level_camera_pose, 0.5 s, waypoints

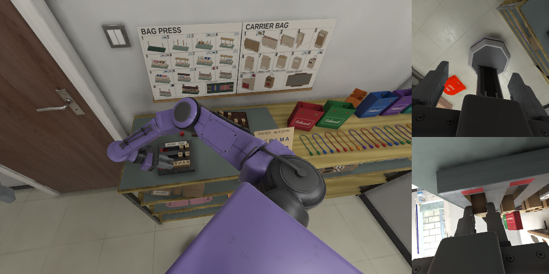R -164 630 353, 76 64 10, -13 0 99, 21. L -394 281 58, 0 100 0, 69 0 72, 94. Head -46 51. Camera 687, 0 78 63, 100 0 0
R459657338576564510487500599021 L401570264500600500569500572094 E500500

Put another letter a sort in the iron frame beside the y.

R459657338576564510487500599036
